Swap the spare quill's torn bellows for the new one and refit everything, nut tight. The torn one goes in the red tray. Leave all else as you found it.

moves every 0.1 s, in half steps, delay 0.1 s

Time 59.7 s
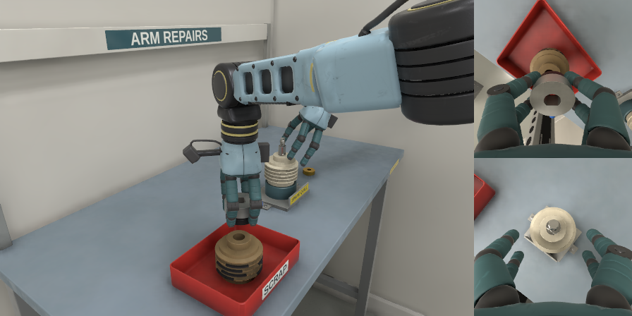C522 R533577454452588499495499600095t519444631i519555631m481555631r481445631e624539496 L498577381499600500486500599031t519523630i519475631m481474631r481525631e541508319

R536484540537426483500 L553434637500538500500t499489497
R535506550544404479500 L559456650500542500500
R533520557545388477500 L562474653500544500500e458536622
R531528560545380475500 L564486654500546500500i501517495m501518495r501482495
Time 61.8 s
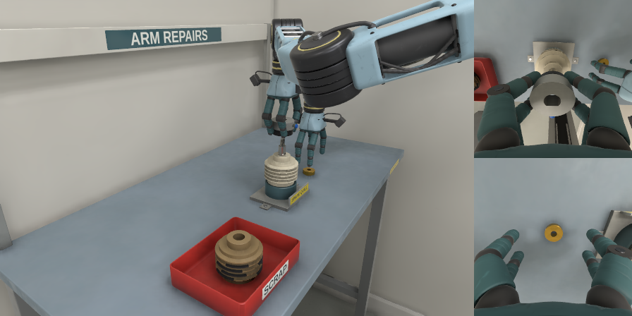C522 R551596489500600500449500414095t519444631i519555631m481555631r481445631e623521509 L524564454500600500555500583031t519523630i519476630m481474631r481525631e531519378

Li501516496m501517495r501483495
L501498498i501516496m501517495r501483495
Li501516496m501517495r501483495
Li501516496m501517495r501483495
Lt499491497i501515495m501517495r501484495
Li501515495m501516495r501484495
Lt499491498i501514496m501516496r501485496
R501500498t500506500i500495500m500495500r500506500 L502500499i501516495m501517495r501483495
R501510498t500512500i500489500m500489500r500512500 L504510501t499489497i501517495m501519494r501482494
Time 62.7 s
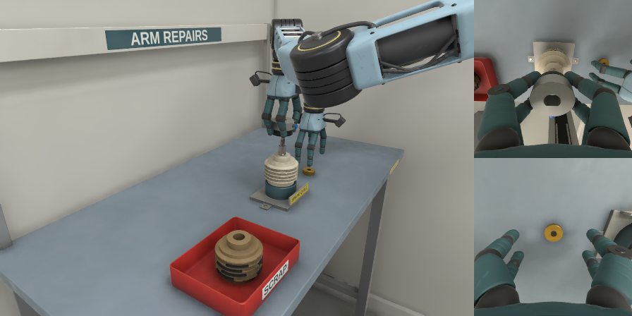C522 R551596489500600500449500414095t519444631i519555631m481555631r481445631e623521509 L524565454500600500555500583031t519523630i519476631m481474631r481525631e531519378

R501522498t500512500i500489500m500489500 L505524503i501517495m501518494r501482494
R501534498t500512500i500489500m500489500r500511500 L504534501t499490497i502516495m502517495r502483495
R501540498t500512500i500489500m500489500r500511500 L504540501t499491497i502515495m502516495r502484495
R501540496t500512500i500489500m500489500r500512500 L504540499i502514496m502516496r502485496
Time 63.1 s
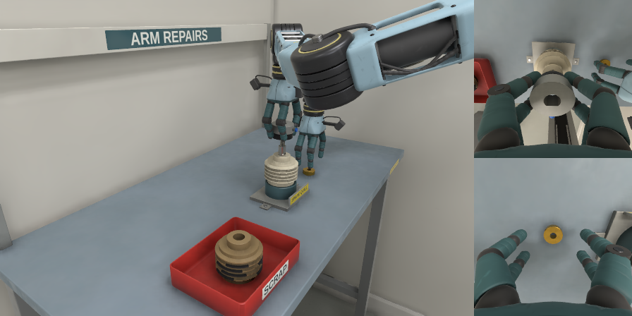C522 R551599489500600500449500414072t519457631i519545631m481545631r481456631e622523508 L524568455500600500555500583031t519523630i519476631m481474631r481525631e531520378

R501538498t500512500i500489500m500489500r500512500 L502538499t500491498i502514496m502516496r502485496
R504532499t500510500i500488500m500488500r500512500 L501534498i502515496m502517495r502484495
R504528499t500505500i500489500m500490500r500505500e493506490 L501530498t500490497i502517495m502519494r502482494
Rt500504500i500495500m500494500r500505500 L504528499i502516495m502518494r502483494
